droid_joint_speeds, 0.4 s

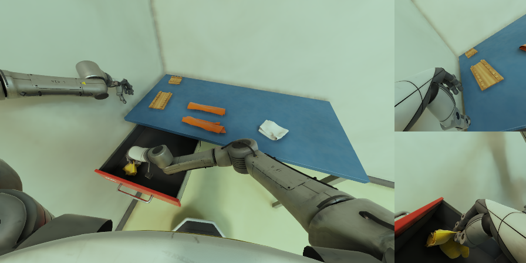R joints 58 -3 -98 73 -13 -18 79, 420 380 100, 9 44 -90, 18 88 45, 0, tips 17 41 135, 25 54 135, 6 54 136, -12 52 131. L joints 80 81 -102 97 58 -29 59, 722 474 284, 7 0 -100, -100 0 -7, 59, tips 12 -13 134, 25 -88 135, 7 -88 135, -12 -89 131. Torso joints 793. Base. Head 6 50. Camera 132 12 738, 64 7 -77, 11 -99 0

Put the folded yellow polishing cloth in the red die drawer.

[-0.01, 0.08, -0.07, 0.07, -0.08, -0.02, 0.10, 1.00, 0.000, 0.000, 0.002, 0.000, 0.000, 0.000, 0.000, 0.000, 0.000, 0.000, 0.000, 0.000, -0.01, 0.00, 0.00, 0.00, -0.01, 0.00, 0.01, 0.43, 0.000, 0.000, 0.000, 0.000, 0.000, 0.000, 0.000, 0.000, 0.000, 0.000, 0.000, 0.000, 0.003, 0.000, 0.000, 0.000, 0.00, 0.00]
